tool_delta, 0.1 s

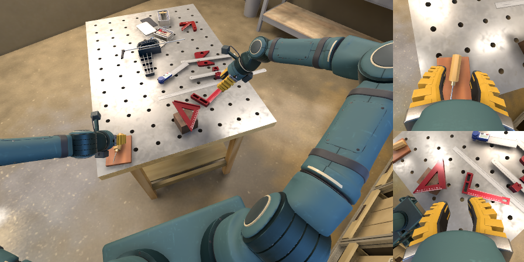R 106 545 591, -55 82 14, 27 1 96, 36. L -316 639 382, 1 82 58, 100 0 -3, 46. Camera 731, 0 84 55, 100 0 0

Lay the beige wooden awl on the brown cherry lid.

R500500500500500500498 L497509456500500500499
